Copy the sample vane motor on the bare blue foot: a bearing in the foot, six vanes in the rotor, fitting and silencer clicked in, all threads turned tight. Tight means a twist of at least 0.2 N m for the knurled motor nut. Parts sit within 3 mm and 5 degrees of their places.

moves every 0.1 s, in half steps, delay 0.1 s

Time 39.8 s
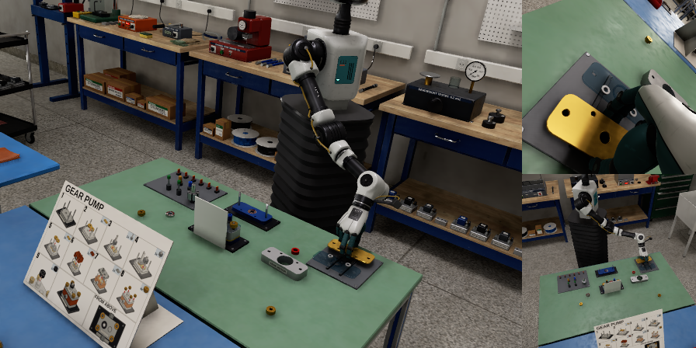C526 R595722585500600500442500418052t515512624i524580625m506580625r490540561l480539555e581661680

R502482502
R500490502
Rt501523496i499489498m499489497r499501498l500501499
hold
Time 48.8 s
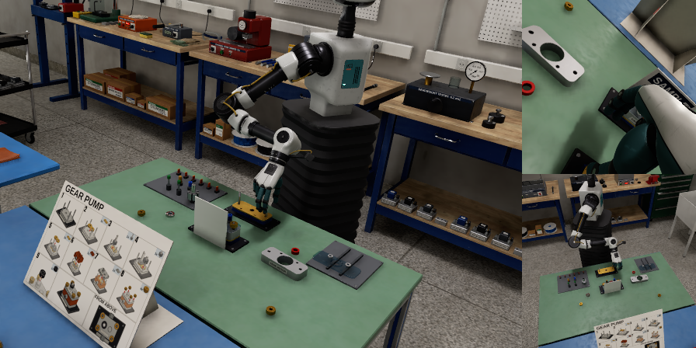C526 R530703609502600502448502415066t515506624i524587625m506588626r490540565l478539559e488649690

B550489540
B545490536
B540491531
B532492525
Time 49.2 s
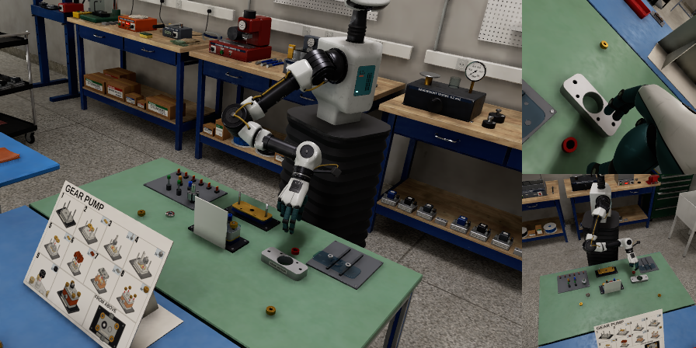C526 R549703583502600502458502410066t515506624i524587625m506588626r490540565l478539559e498648659

B522495518
B512497510
hold
hold
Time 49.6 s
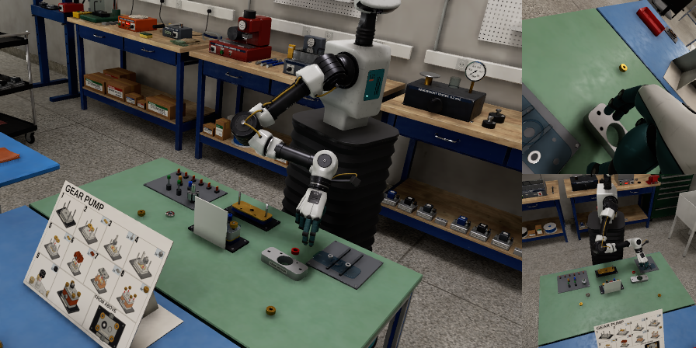C526 R560703570501600502463503407066t515506624i524587625m506588626r490540565l478539559e504648643

hold
hold
hold
hold
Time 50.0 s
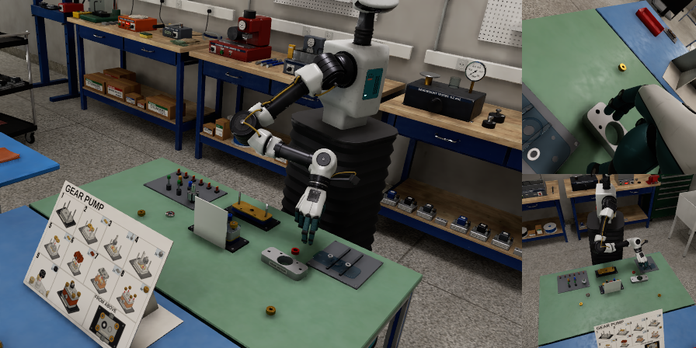C526 R559703572502600502463502407066t515506624i524587625m506588626r490540565l478539559e504648643

hold
hold
hold
B504502494
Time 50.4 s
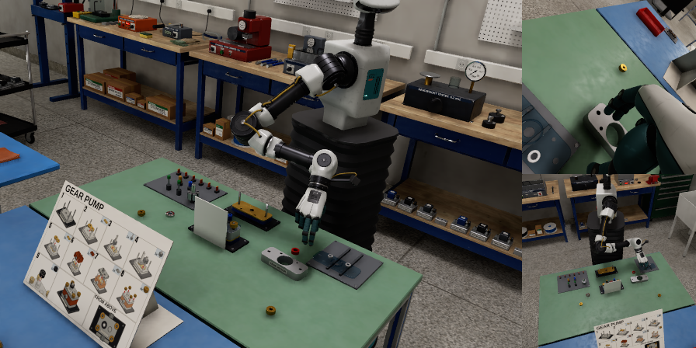C526 R560703571502600502463502407066t515506624i524587625m506588626r490540565l478539559e504648643

B514505481
B526509465
B534512455
B534512455
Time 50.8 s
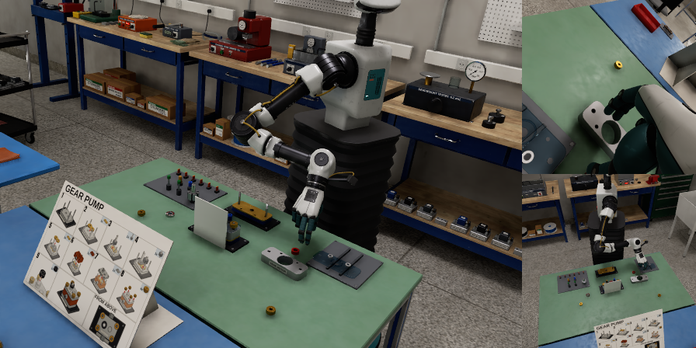C526 R557703571502600501458502409066t515506624i524587625m506588626r490540565l478539559e507649645

B527510465
B514505482
hold
hold
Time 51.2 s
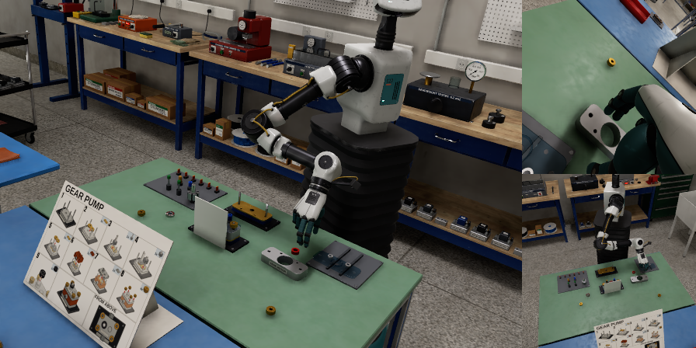C526 R557703568501600502449502414066t515506624i524587625m506588626r490540565l478539559e511648648

hold
hold
hold
hold
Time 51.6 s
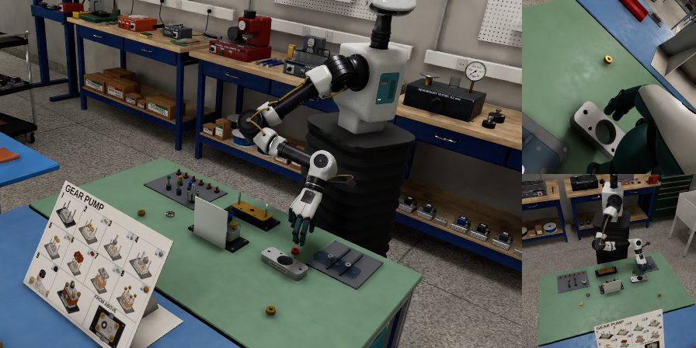C526 R554703570502600501449502414066t515506624i524587625m506588626r490540565l478539559e511648649

hold
hold
hold
hold
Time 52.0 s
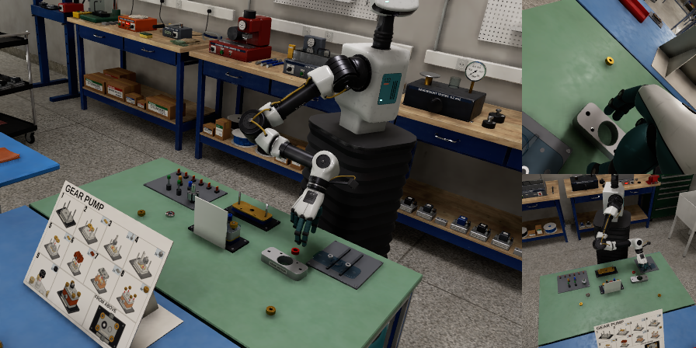C526 R556703569502600502449502414066t515506624i524587625m506588626r490540565l478539559e511648649

hold
B494498507
B483494518
B472489530
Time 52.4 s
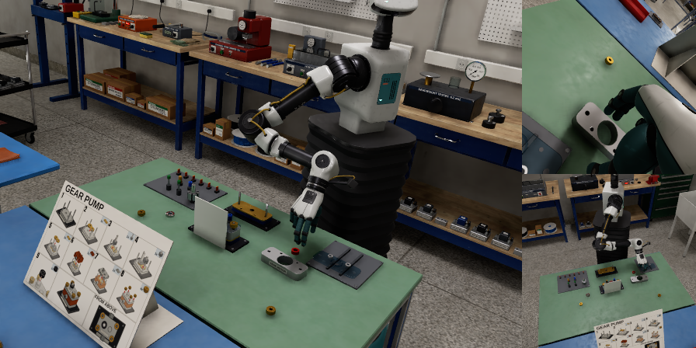C526 R556703569502600502450502414066t515506624i524587625m506588626r490540565l478539559e511648649

B466486537
B465485538
B469487533
B480492522
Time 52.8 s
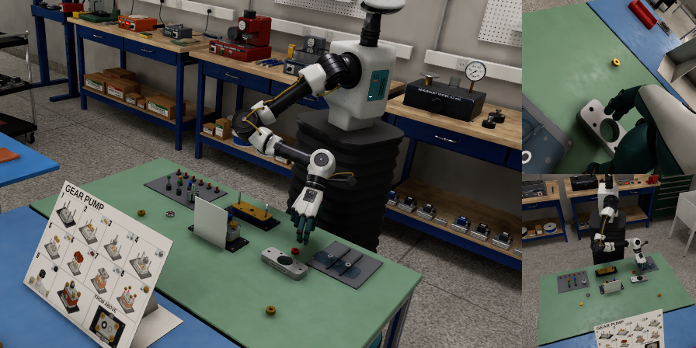C526 R556703573502600502458502409066t515506624i524587625m506588626r490540565l478539559e504647647

hold
hold
hold
hold
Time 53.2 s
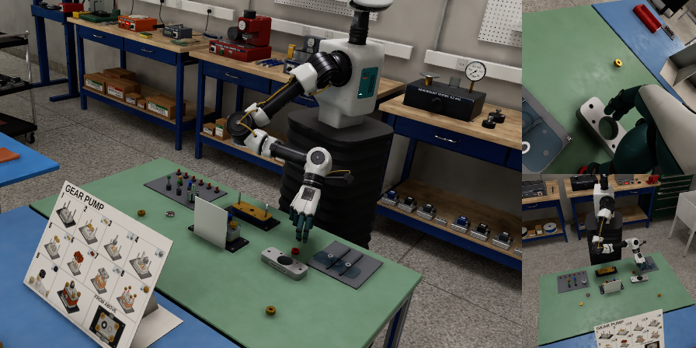C526 R556703573502600502462502408066t515506624i524587625m506588626r490540565l478539559e503650646

hold
hold
hold
hold
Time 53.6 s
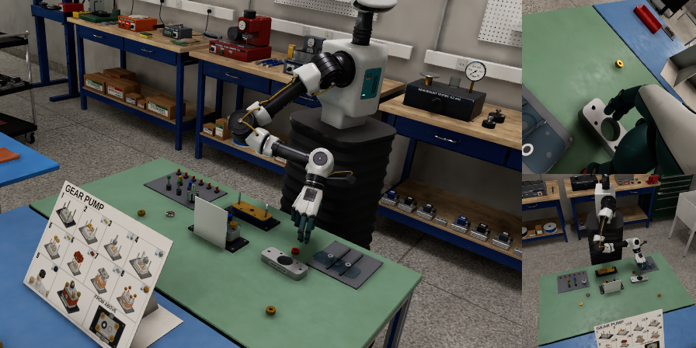C526 R556703573502600502462502408066t515506624i524587625m506588626r490540565l478539559e502648646

hold
hold
B497499491
B492498475
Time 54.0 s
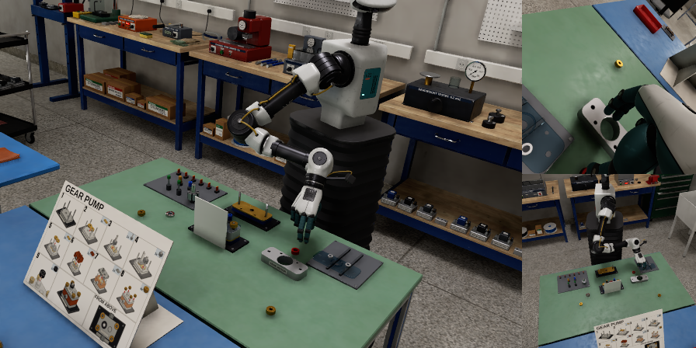C526 R556703573502600502462502408066t515506624i524587625m506588626r490540565l478539559e502648646

B487497460
B486496455
B487496461
B493498478
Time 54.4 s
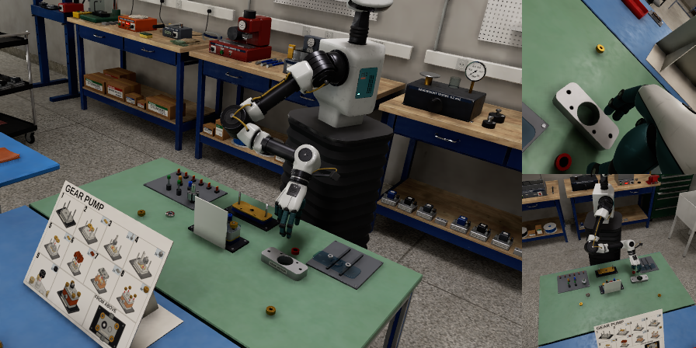C526 R541703581502600502453502412066t515506624i524587625m506588626r490540565l478539559e494648658

hold
hold
hold
hold
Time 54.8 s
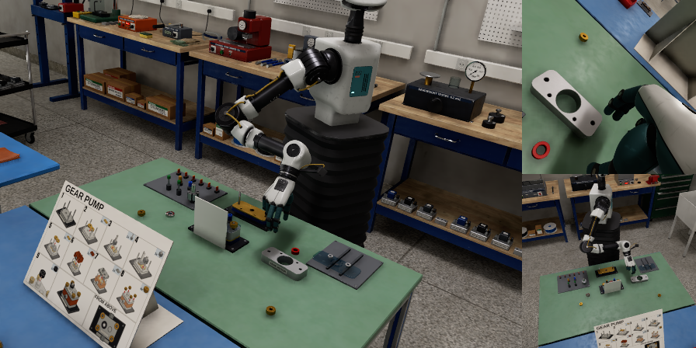C526 R535703584502600501450502414066t515506624i524587625m506588626r490540566l478539559e492649664

hold
hold
hold
hold
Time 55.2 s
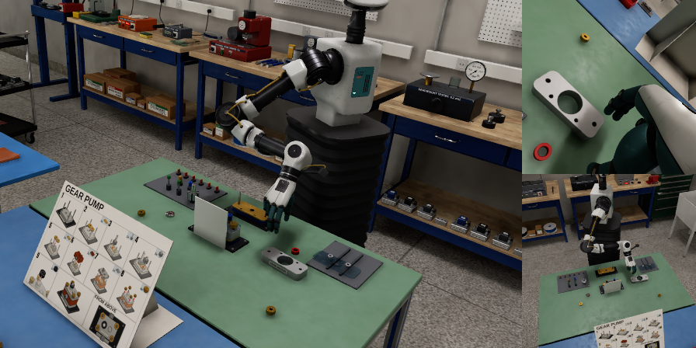C526 R535703584502600502450502414066t515506624i524587625m506588626r490540565l478539559e491648663

hold
R527496481502468502500t500498500i500503500m500502500
R547494464501436506500
R563492452501414508500i500502500
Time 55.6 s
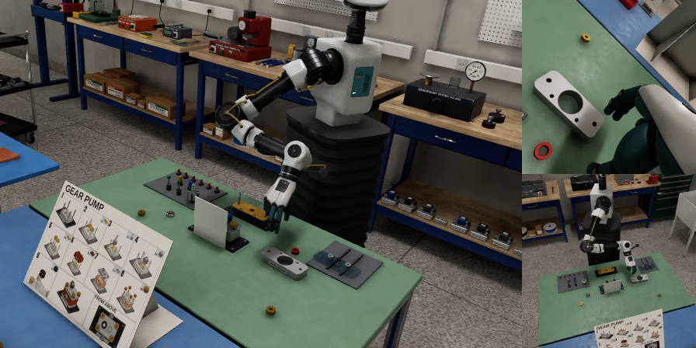C526 R536703584502600502451502413066t515506624i524587625m506588626r490540565l478539559e491648663

R568494449501408508500
R568494447499406508500
R566494444497406508500
R562494444495408507500
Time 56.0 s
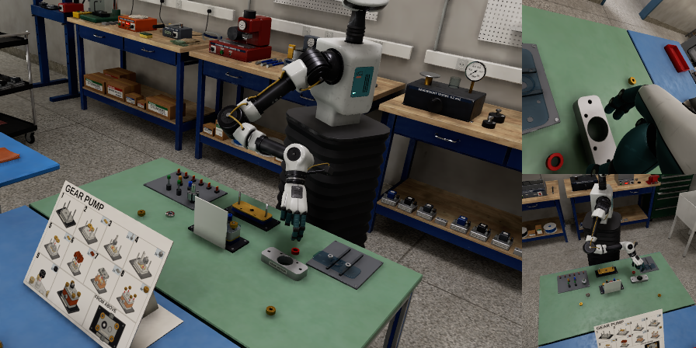C526 R548702574494600502511502401070t515504624i524590625m506589626r490540566l478539559e494650658

R558494445495410505500
R554496445495414505500
R548498444493416505500
R535506448494418503500
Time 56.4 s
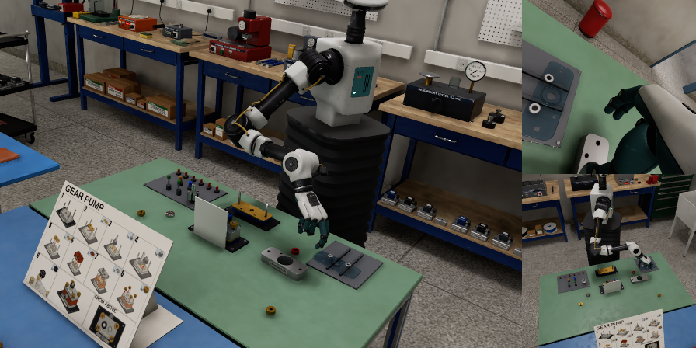C526 R558702564490599495565502424070t515504624i524590625m506589626r490540566l478539559e501655649

R514516454494420501500
R495524463492420501500
R470530486492416501500
R448532509490412501500
